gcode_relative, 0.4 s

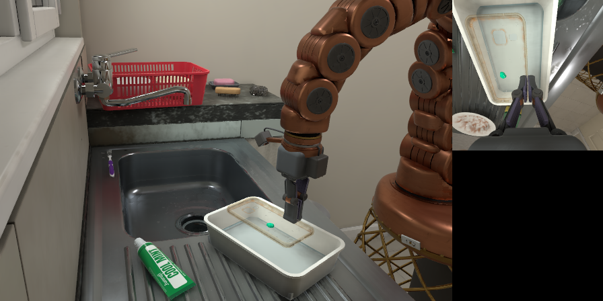R 500 125 98, 0 -1 -100, -91 -42 0, 1. Camera 812 666 448, -29 -89 -35, -95 30 4

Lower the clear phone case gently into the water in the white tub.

G91 G1 X-2.1 Y0.4 Z-39.9 A0.0 B0.0 C0.0 S0.0
